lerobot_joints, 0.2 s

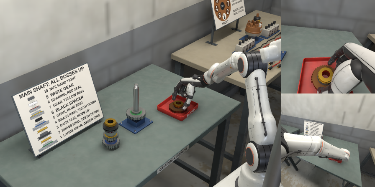R joints 32 34 95 53 39 -67, 708 -221 45, 11 41 -91, 96 -27 0, 55, tips 22 14 177, 22 119 178, 9 62 105, -14 57 94, -31 56 85. Torso joints 523. Base. Camera -439 1083 1202, 63 -56 -54, -66 -75 1
{"j1.pos": 32.4, "j2.pos": 34.1, "j3.pos": 95.3, "j4.pos": 52.6, "j5.pos": 39.2, "j6.pos": -67.2, "grip.pos": 40, "thumb_x.pos": 21.7, "thumb_y.pos": 14.0, "thumb_z.pos": 177.0, "index_x.pos": 21.7, "index_y.pos": 119.1, "index_z.pos": 178.0, "middle_x.pos": 8.9, "middle_y.pos": 61.8, "middle_z.pos": 105.2, "ring_x.pos": -13.8, "ring_y.pos": 56.8, "ring_z.pos": 94.1, "little_x.pos": -30.5, "little_y.pos": 55.5, "little_z.pos": 84.9, "t1.pos": 523.4, "forward.pos": 0.0, "left.pos": 0.0, "turn_left.pos": 0.0}

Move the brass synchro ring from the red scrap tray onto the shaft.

{"j1.pos": 32.3, "j2.pos": 34.2, "j3.pos": 95.4, "j4.pos": 53.1, "j5.pos": 38.9, "j6.pos": -67.6, "grip.pos": 35, "thumb_x.pos": 21.7, "thumb_y.pos": 22.0, "thumb_z.pos": 177.0, "index_x.pos": 21.7, "index_y.pos": 105.1, "index_z.pos": 177.9, "middle_x.pos": 8.9, "middle_y.pos": 61.8, "middle_z.pos": 103.2, "ring_x.pos": -13.8, "ring_y.pos": 57.8, "ring_z.pos": 91.1, "little_x.pos": -29.5, "little_y.pos": 55.5, "little_z.pos": 82.9, "t1.pos": 523.4, "forward.pos": 0.1, "left.pos": 0.1, "turn_left.pos": 0.0}
